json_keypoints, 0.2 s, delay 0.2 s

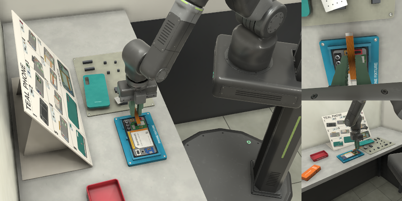R 404 276 52, 0 0 -100, -91 -41 0, 12. Camera 285 1229 1060, 6 -71 -71, -99 -14 6
{"arm": {"points": [403.9, 276.9, 171.5, 418.8, 282.9, 51.6, 390.0, 269.9, 51.5]}}

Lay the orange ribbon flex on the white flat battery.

{"arm": {"points": [365.2, 339.9, 167.3, 378.5, 346.0, 47.3, 352.0, 334.1, 47.2]}}
